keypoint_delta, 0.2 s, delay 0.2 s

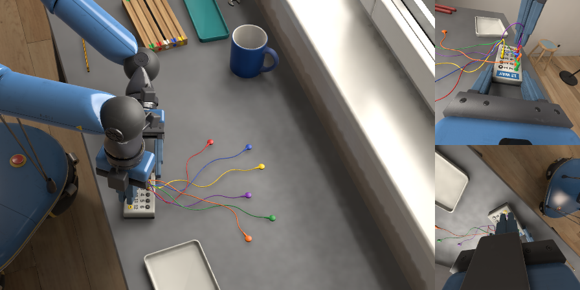R -103 1143 751, 0 100 0, -95 0 30, 5. L -86 1184 833, 4 39 -92, -100 0 -4, 60. Camera 1205, 5 79 61, 100 -6 0

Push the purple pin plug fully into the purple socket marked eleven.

R502502499496500501505500498 L499506499510506503490506502
